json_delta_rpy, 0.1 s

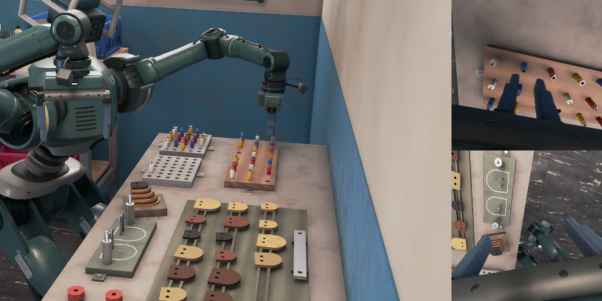R 397 -398 247, 0 0 -100, -71 -71 0, 110. L 497 336 82, -1 0 -100, 37 -93 0, 24. Base. Camera 1211 -1290 640, -44 83 -33, 88 48 4

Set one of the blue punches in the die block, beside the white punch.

{"left": {"position": {"x": 0.2, "y": 1.2, "z": -0.9}}}
